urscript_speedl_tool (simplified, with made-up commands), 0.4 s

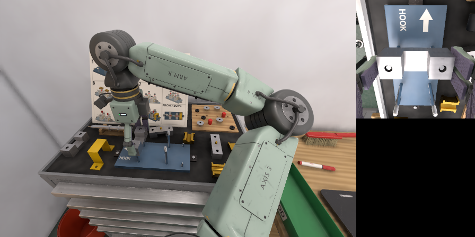R -123 302 295, 0 100 0, 7 0 100, 92. Base. Camera 1348, 0 61 80, 100 0 0

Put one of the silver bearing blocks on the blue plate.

speedl(in_tool([0.001, -0.001, 0.087, 0.00, 0.00, 0.00]), a=5)
rq_move(81)
set_base([0.000, 0.000, 0.000])
